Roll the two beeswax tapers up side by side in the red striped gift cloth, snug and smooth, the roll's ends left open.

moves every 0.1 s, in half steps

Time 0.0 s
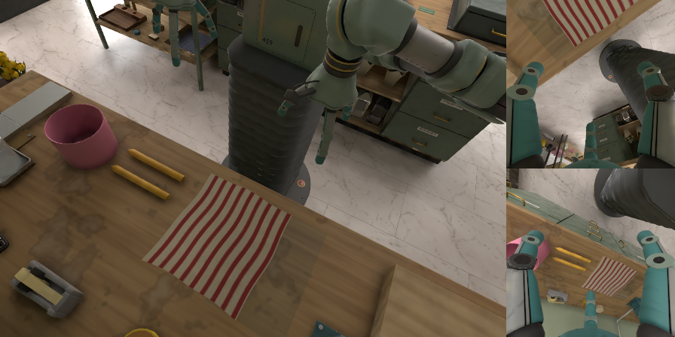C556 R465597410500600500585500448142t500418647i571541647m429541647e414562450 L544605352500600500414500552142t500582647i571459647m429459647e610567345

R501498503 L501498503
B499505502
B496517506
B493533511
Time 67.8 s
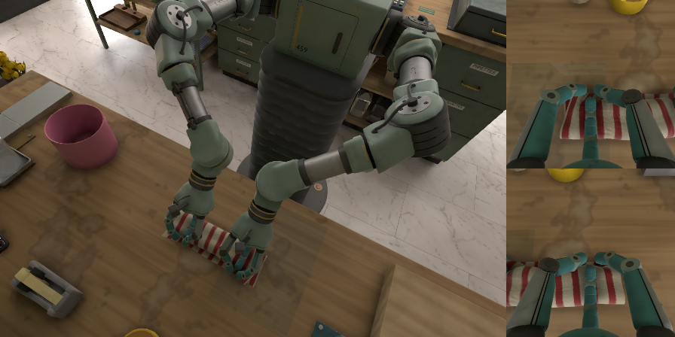C556 R471665311471578445442531575015t500485646i513508646m486508648e463584399 L505665293470578445405468506015t500515646i513492646m486492647e582583337

R495510497483500509500 L499508495483500509500
R495512497483500509500m491507503 L497506494483500509500
R495512497483500509500 L499506495483500509500m494496502
R492512493485502510500 L496506491486500508500
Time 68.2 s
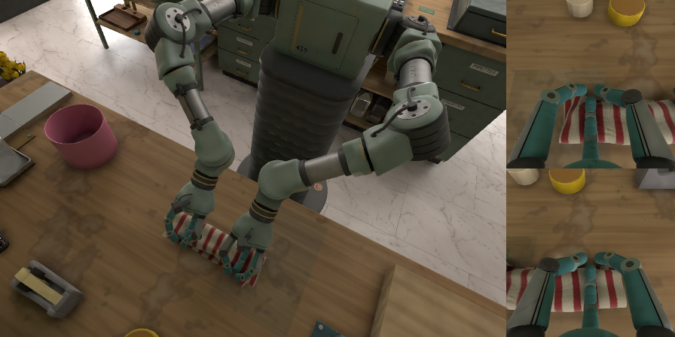C556 R470665309467570437440536571013t500485646i513508646m488506647e462585399 L504665291466570438407464510014t500515646i513492646m488493647e582584336

R489510487489500507500 L492508486489498507500
R486512480 L489508480
R485512478496500502500 L487508479
R485514478m488509503 L486508476497500501500
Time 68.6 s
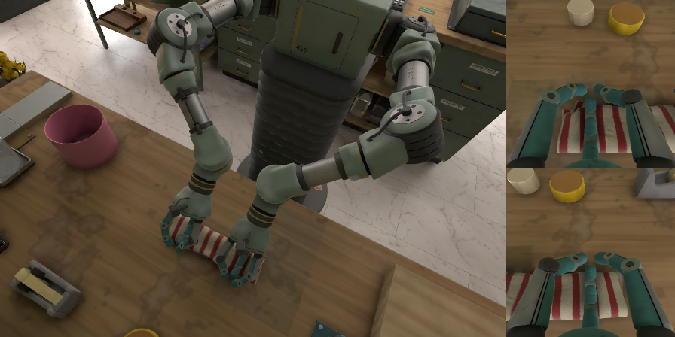C556 R468665306465567435439537570013t500485646i513508646m488507647e463588399 L503665288465568435408462510014t500515646i513492646m487492647e582587336

R487516479 L487510479
R489516484m487508503 L491510483
Lm494497501
hold
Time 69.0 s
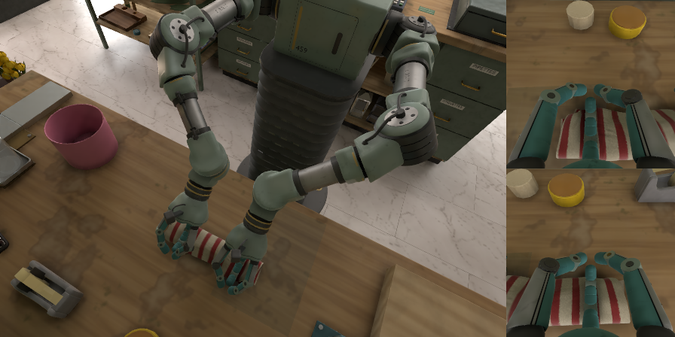C556 R467665302465567435439537570013t500485646i513508646m488507646e465590397 L501666284465567435408463510014t500515646i513492646m486492647e580589337

Rm486509504 Lm495497501
hold
hold
hold
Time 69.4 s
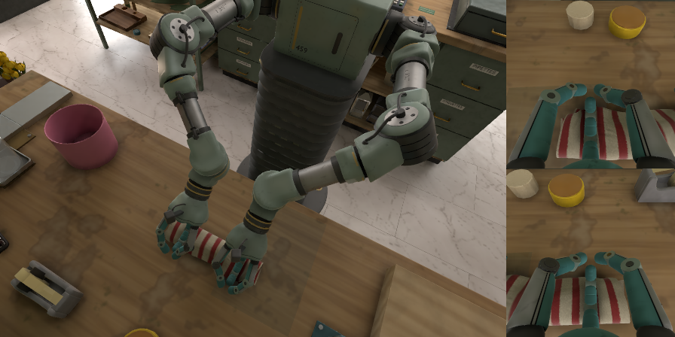C556 R467665302465567435439537570014t500485646i513508646m488507646e465590397 L501666284465567435408462511014t500515646i513492646m487492647e580589337

Rm486509504
hold
R500508504 L501500503m494498502
R500496504 L501490503
R502484508m486509504 L502478504
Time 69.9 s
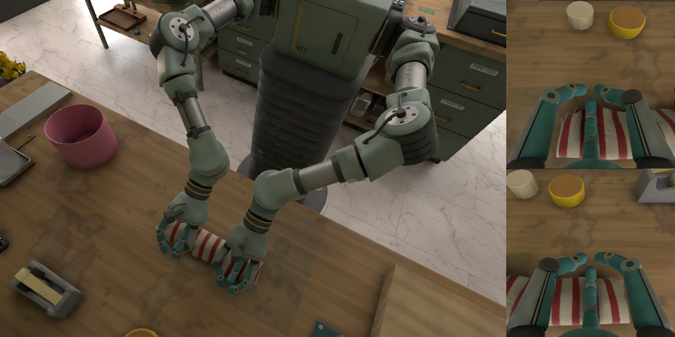C556 R467664302465567435439537570016t500485646i513508646m484509648e464589398 L501665284465567435408463511016t500515646i513492646m484491648e580589337

R505472512 L506466510e503470502
R510468522 L513462521m500500499e509464501
R516472532m497502501 L518470533m504502498
R516482532m507495498 L518482533
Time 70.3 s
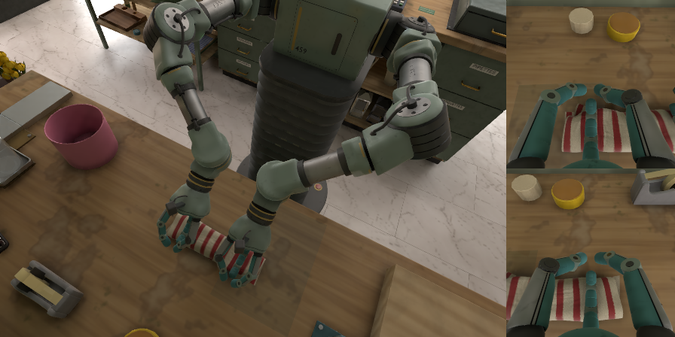C556 R468661305465567435439537570024t500485646i513508646m475516650e463584399 L502660287465567435408462511017t500515646i513492646m483491647e582582337

Rm511493497 L512492523m504501499
Rm511493497
hold
hold
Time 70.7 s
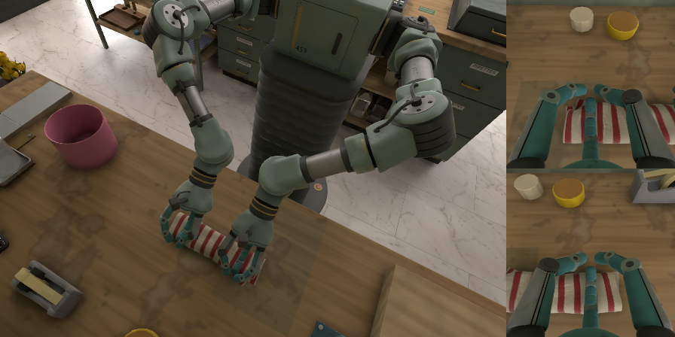C556 R469660307465567434439537570016t500485646i513508646m486509647e462583400 L503659289465567434408462511014t500515646i513492646m487492646e583581337

hold
hold
R504500509510500494500 L505500507510500494500
R506504513520500489500e510490494 L507506511520500489500
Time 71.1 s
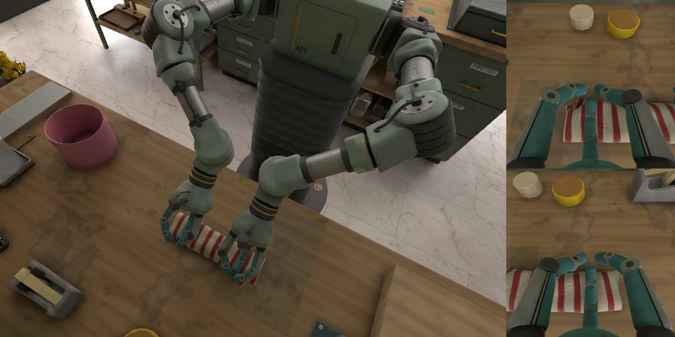C556 R469660308466569436440536571015t500485646i513508646m487508647e462583400 L504660290466569436407464510014t500515646i513492646m487492646e583581337

R509508519531500483500 L509508517531500483500
R511510520534500481500 L509510519536502482500e493510500
R512514523537500480500 L510512522537502480500e491522499
R512516519534500481500 L510516522536500482500e488530500
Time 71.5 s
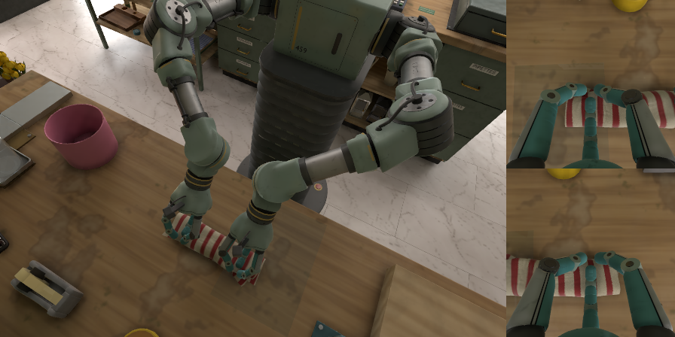C556 R471663311475584452443527578015t500485646i513508646m487508647e464581399 L506663293475584453404473503014t500515646i513492646m487492646e582581337

R510518515524500486500 L509520517524500486500e482524503
R507522511514500492500 L505522512513500494500
R504516509 L502518508
Rm499500500
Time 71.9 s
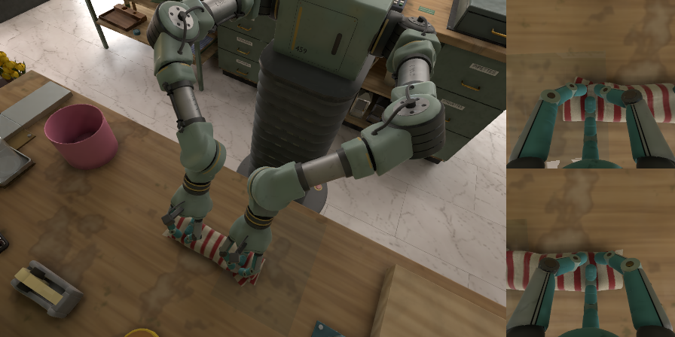C556 R472666313479589460444523580012t500485646i513508646m490506645e465583398 L506666295478589460403477501013t500515646i513492646m489493645e581583337

Rm497501501 Lm498500501
Rm496502501
Rm495502502 Lm496499502
hold
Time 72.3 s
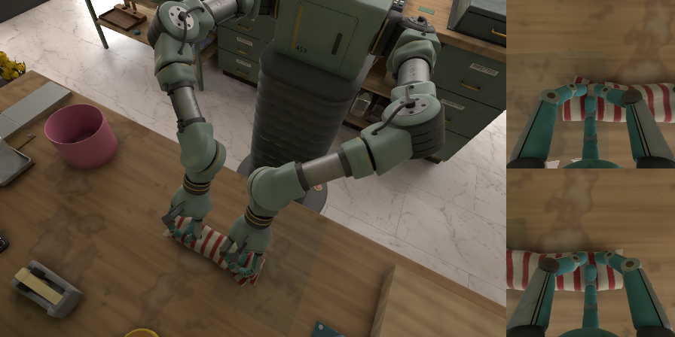C556 R472667313479589460444523580012t500485646i513508646m490506645e465583398 L506667295478589460403477501012t500515646i513492646m490493645e581584337

Rm494503503 Lm495499502
Lm494499503
R501502503m493504503
R500504500m493504504 L502502501m494498503
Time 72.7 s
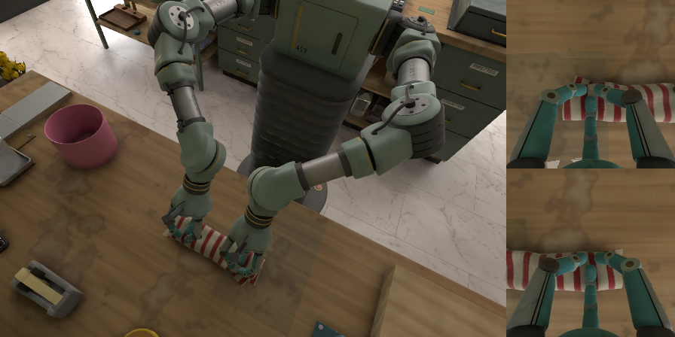C556 R472666313479589460444523580012t500485646i513508646m489506645e465583398 L506666295478589460403477501012t500515646i513492646m489494645e580584337

R498506496m492504504 L499504495m493498503
R496506491 L494506490m493497503
R491508483m491504504 L491508483
R487510479m491505505 L488508477m492497504
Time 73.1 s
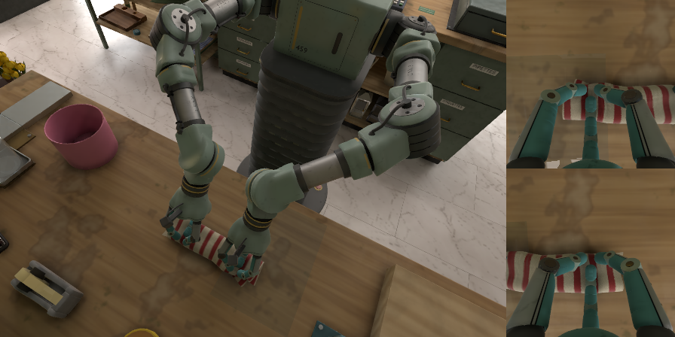C556 R471666311479589460444523580013t500485646i513508646m489506645e466585397 L505667293478589460403477501012t500515646i513492646m489494645e579585337

R486510476497500501500m490505505 L487508474497500501500m492496504
R485510478496500502500 L486508476496500502500
R488510481490500506500m489505505 L491508481491500504500m491495504
R490510485486500508500 L493506484487500506500
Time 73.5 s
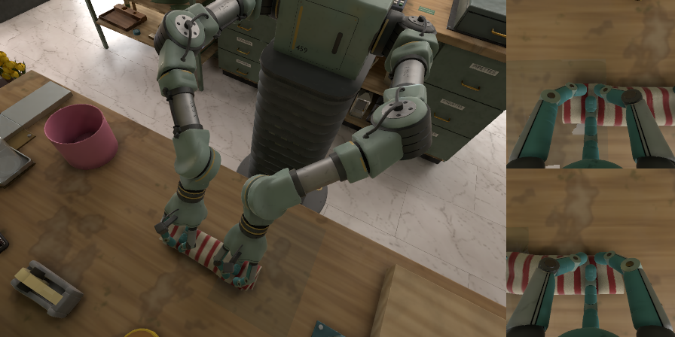C556 R469666307478587457444525579012t500485646i513508646m490506645e468587396 L503667289477588457403475502012t500515646i513492646m489494645e577587338

R494508490485500510500m488506506 L495506488484500507500m490495505
R494508494485500510500m487506506 L498504492483500509500m490494505
R496508495485500510500m487507506 L499504495483500509500m489494505
R496508495483500509500m487507505 L499506495483500509500
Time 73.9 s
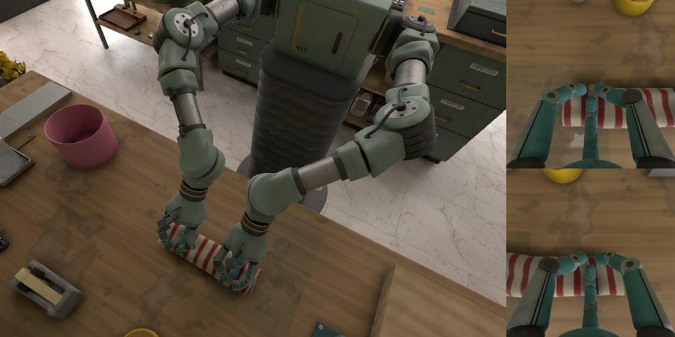C556 R468666306473582449442529577013t500485646i513508646m489506646e467587396 L502666288473582449404471505013t500515646i513492646m488494646e578587338

R498508496483500509500m487507505e490518506 L499506495483500509500
R497508498484500507500e487522506 L499506495483500509500m490494504
R497508498484502507500m486507505 L499506497483500509500m489494504
R497508498483502509500m485508506 L499506497483500509500m489493504
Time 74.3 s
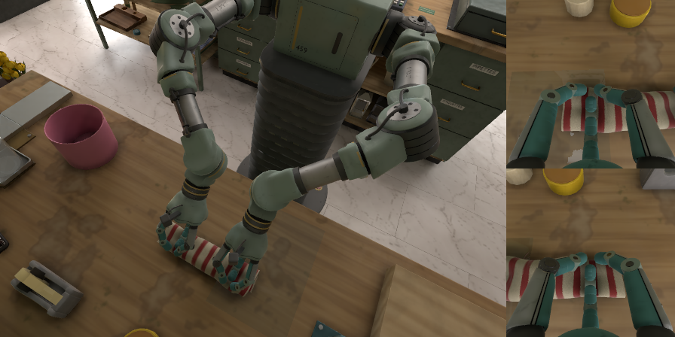C556 R467665304469575442441533574013t500485646i513508646m488506646e465588397 L502665286469575442406467508013t500515646i513492646m488493647e580587337

R499508497483500509500 L499506497483500509500
R498508496483500509500 L497506494485500510500
R493508491487500506500 L494506490487500506500
R490508485490500506500m485508504 L493506484490500506500
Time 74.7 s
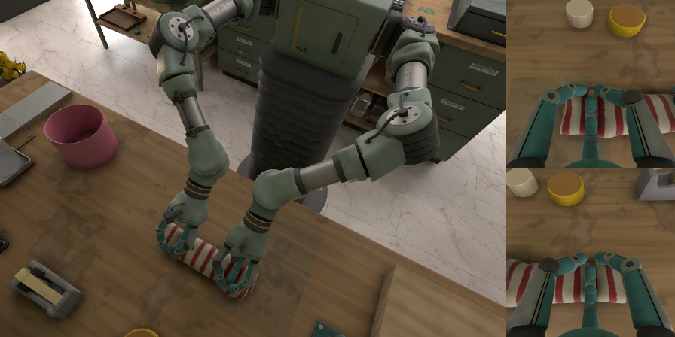C556 R466665302466568435440537571014t500485646i513508646m487507648e464589398 L501665284465568436408463511014t500515646i513492646m487493647e581588337

R489512480 L490508478
R488514477m487508503 L487510474
R486514476 L487512474m491494502
R485514475 L486512473e475520511
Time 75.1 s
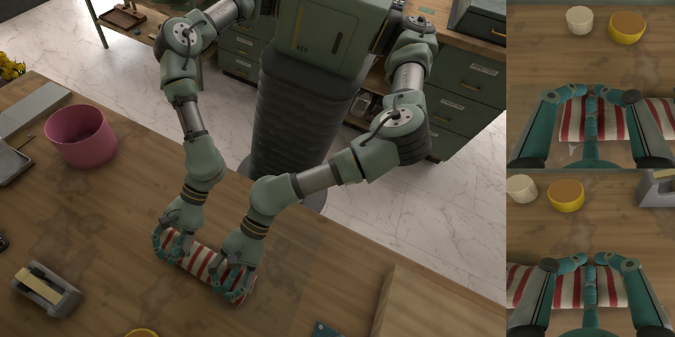C556 R465665299465567434439537570014t500485646i513508646m487507647e466592396 L499665280465567435408462511014t500515646i513492646m487493647e578591337

R484516472 L486514473e473522510
R484520472m487508504 L486514473
R486520476 L487514474
R489516480m485509504 L490512478
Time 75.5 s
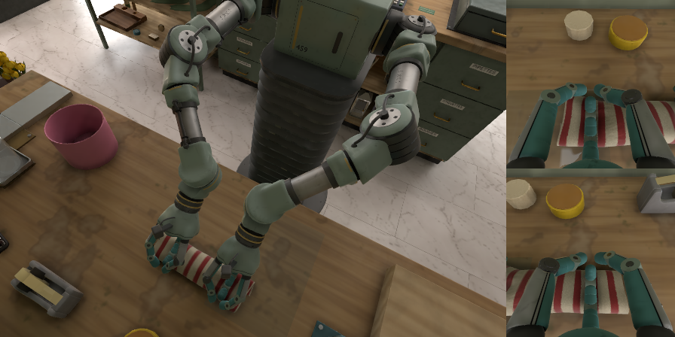C556 R462665294465567434439537570013t500485646i513508646m488507646e469595395 L496665276465567435408462511013t500515646i513492646m489493646e575593339

R490508485m485509504 L492504482m488493504
R493496491 L494490490
R499478502500500500500 L500474500501500498500
R505464512503500499500 L506460513504500498500m490493504
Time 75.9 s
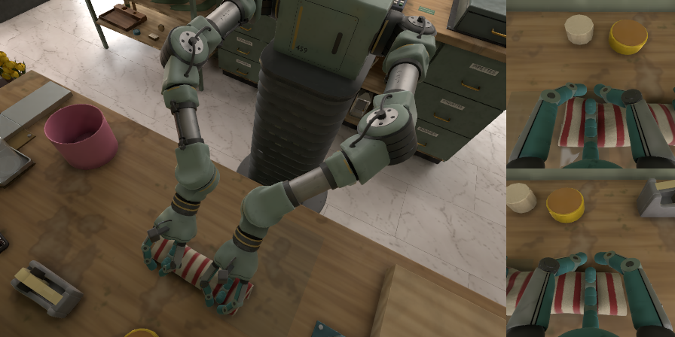C556 R461663292466568435439537571019t500485646i513508646m481511649e470595394 L495663274465568435408463511019t500515646i513492646m481489648e574593339

R513458529506500497500m491506503 L516454528506500497500
R521456540509500496500m497503501 L522454541509500496500m503502499
R518468536m508496498 L521468535m508505497
R511482520504500498500m511493496 L511482520504500498500m509506496
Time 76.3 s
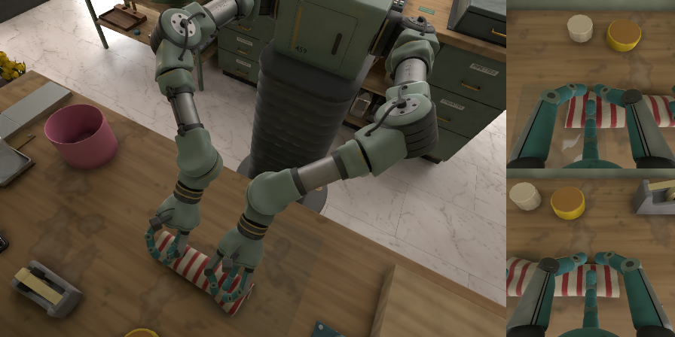C556 R464657298467571438440535572021t500485646i513508646m478513650e466586396 L498657280466571438407464509018t500515646i513492646m482489648e578584338

Rm511493496
Lm504502499
Rm503498499 Lm502501500
hold
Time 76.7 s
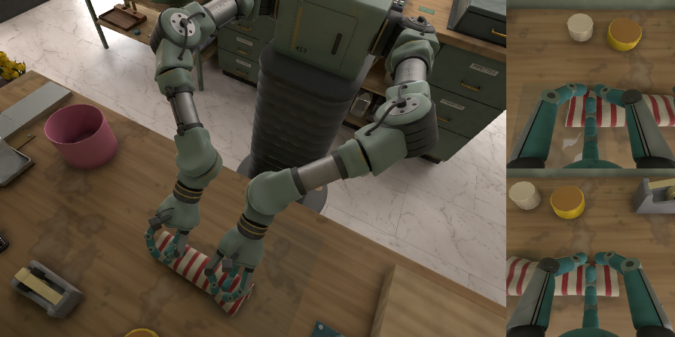C556 R464657297468572438440535572015t500485646i513508646m486508646e466586397 L498657279467572439407465509014t500515646i513492646m487492647e578584338

R503496506
R504490509t500491500i508504500m492504500 L505490507t500509500i508496500m492496500
R505480512t500482500i515508500m485509500 L507480511t500518500i515492500m485492500
R509464524503500499500t500476500i521512500m479512500 L516466521503500499500t500525500i521488500m479488500
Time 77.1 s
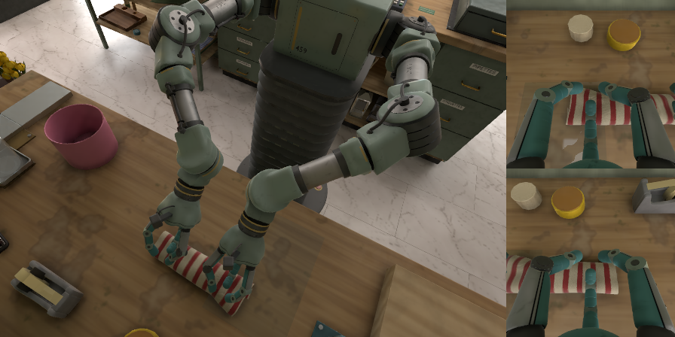C556 R464656298468572438440535572036t500473647i522512646m478513646e466585397 L499656280467572439407465509035t500526647i522487646m478488647e578583338

R511448544506500497500t500480500i518511500m482511500 L530450536506500497500t500521500i518489501m481489500
R513438568513500494500i512507500m488507500 L550438550511500493500t500512500
R512436590518500490500e466426543 L568436563518500490500
R513438605523500488500e465422551 L581438571523500488500
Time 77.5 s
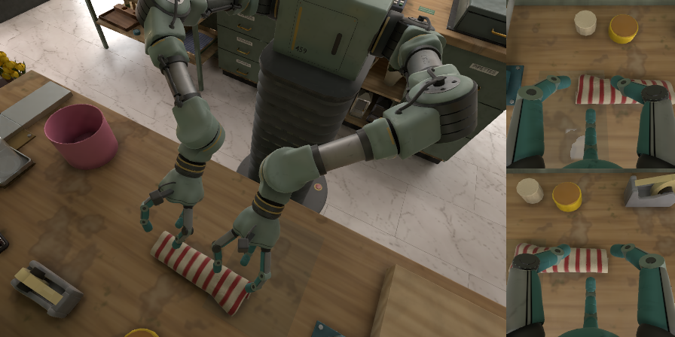C556 R466646310471577444442532575069t500457647i536521646m464521647e461574403 L507646289470577444405468507069t500543647i536479647m463479647e586572338

R511444615526500487500 L588442575526500487500
R511446615527500486500 L589446573527500486500
R510450610527500486500 L587450569527500486500
R508456593523500488500 L572458559524500486500
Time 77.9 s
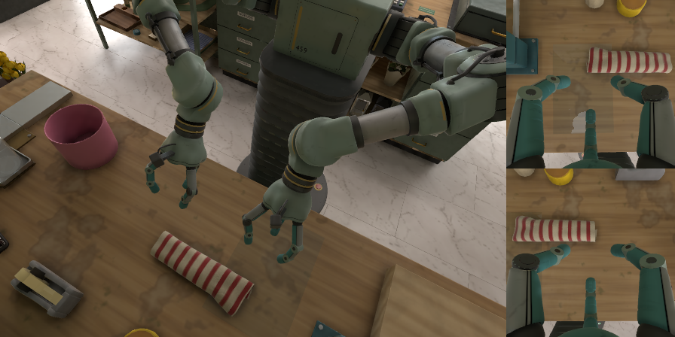C556 R468637330477587456444525579069t500457647i537521646m463521646e454561414 L523637301476587457403475502069t500543647i537478647m462478647e600560339

R507468571519500491500 L554468546518500490500
R505480547 L534480529511500493500e517480507
L517490515
hold
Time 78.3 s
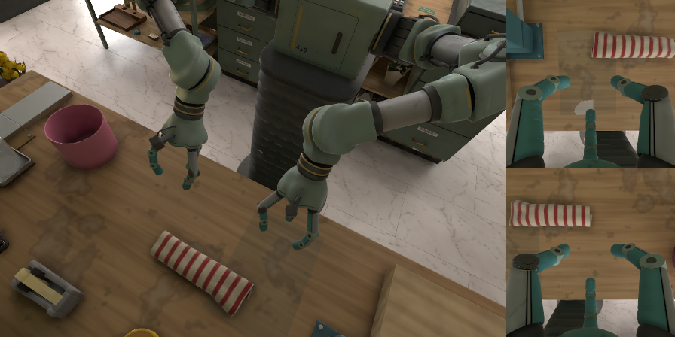C556 R469634338480590462445521580069t500457647i537521646m463521646e451556420 L529634306480591463402478501070t500543647i537478647m462478647e605555340

hold
hold
hold
hold
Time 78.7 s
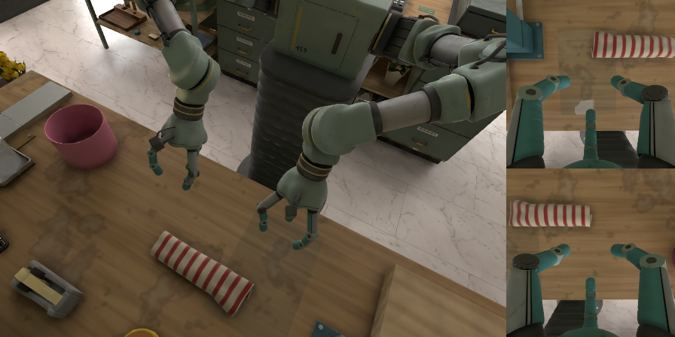C556 R469634338480590462445521581069t500457647i537521646m463521646e451556420 L529634306480591463402479501070t500543647i537478647m462478647e605555340

hold
hold
hold
hold
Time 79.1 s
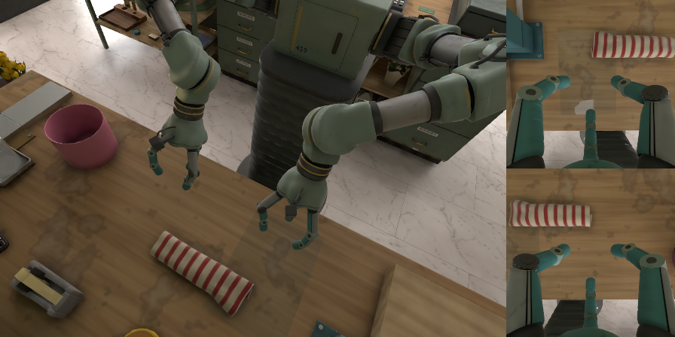C556 R469634338480590462445521580069t500457647i537521646m463521646e451556420 L529634306480591463402479501070t500543647i537478647m462478647e605555340

done
